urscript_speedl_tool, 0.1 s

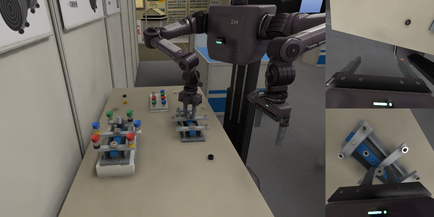R 128 534 1023, -1 100 0, 82 1 -57, 35. L 358 419 663, 0 100 0, -20 0 98, 110. Base. Camera 609, -1 44 90, 100 2 0

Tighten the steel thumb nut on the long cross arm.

speedl(in_tool([0.000, 0.003, -0.002, -0.03, -0.04, -1.68]), a=5) # right
rq_move(174) # right
speedl(in_tool([0.000, 0.000, 0.000, 0.00, 0.00, 0.00]), a=5) # left
rq_move(0) # left
set_base([0.000, 0.000, 0.00])
